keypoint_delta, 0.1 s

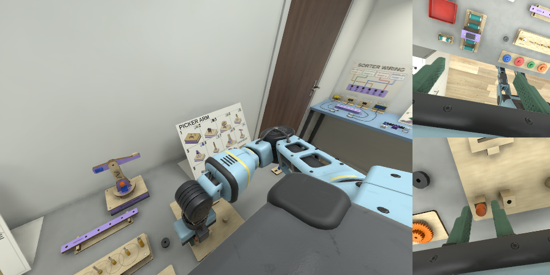R -29 532 205, 0 100 1, 83 -1 56, 32. L -516 160 -65, 0 100 0, 80 0 60, 110. Base. Head -37 35. Camera 578, 0 57 82, 100 0 0

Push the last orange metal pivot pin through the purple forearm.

R501502500498499500498500500 L500500500
